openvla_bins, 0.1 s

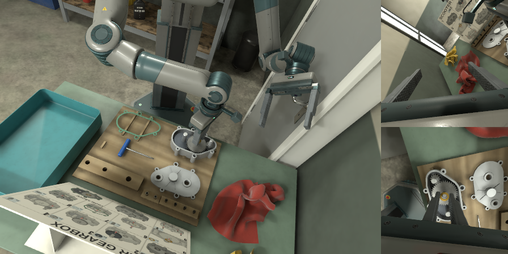R 30 43 826, -18 58 79, -61 57 -55, 24. L 282 -10 686, -34 90 -28, -68 -3 73, 128. Base. Camera 757, 18 -58 -79

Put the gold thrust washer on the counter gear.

128 129 129 128 128 128 0 128 128 128 128 128 128 255 128 128 128
